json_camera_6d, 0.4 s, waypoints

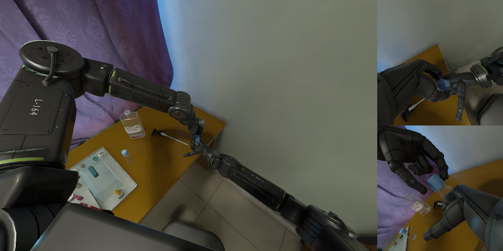R -11 95 622, -99 3 12, 6 -70 71, 28, tips 13 -12 102, 15 28 53, 4 31 58, -8 26 50, -20 32 47. L 33 50 580, 2 87 49, -49 44 -76, 30, tips 13 -18 105, 20 -60 105, 6 -61 105, -8 -34 56, -18 -32 50. Base. Head 14 49. Camera 1398, 0 -66 -75
{"right": {"position": [-0.011, 0.095, 0.622], "rotation": [-0.109, -0.713, -0.693, 0.062, -0.701, 0.711], "gripper": 0.028, "thumb": [0.013, -0.012, 0.102], "index": [0.015, 0.028, 0.053], "middle": [0.004, 0.031, 0.058], "ring": [-0.008, 0.026, 0.050], "little": [-0.020, 0.032, 0.047]}, "left": {"position": [0.033, 0.050, 0.580], "rotation": [0.874, 0.228, -0.429, -0.485, 0.438, -0.757], "gripper": 0.030, "thumb": [0.013, -0.018, 0.105], "index": [0.020, -0.060, 0.105], "middle": [0.006, -0.061, 0.105], "ring": [-0.008, -0.034, 0.056], "little": [-0.018, -0.032, 0.050]}, "base": [0.000, 0.000, 0.000], "head": [0.251, 0.849]}

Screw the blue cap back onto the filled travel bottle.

{"right": {"position": [-0.011, 0.094, 0.622], "rotation": [-0.109, -0.713, -0.693, 0.062, -0.701, 0.711], "gripper": 0.031, "thumb": [0.013, -0.012, 0.102], "index": [0.014, 0.031, 0.049], "middle": [0.004, 0.032, 0.056], "ring": [-0.008, 0.029, 0.047], "little": [-0.017, 0.032, 0.046]}, "left": {"position": [0.034, 0.050, 0.580], "rotation": [0.888, -0.390, 0.245, 0.393, 0.365, -0.844], "gripper": 0.029, "thumb": [0.013, -0.018, 0.105], "index": [0.020, -0.060, 0.105], "middle": [0.006, -0.060, 0.105], "ring": [-0.008, -0.034, 0.055], "little": [-0.018, -0.032, 0.050]}, "base": [0.000, 0.000, -0.001], "head": [0.248, 0.848]}
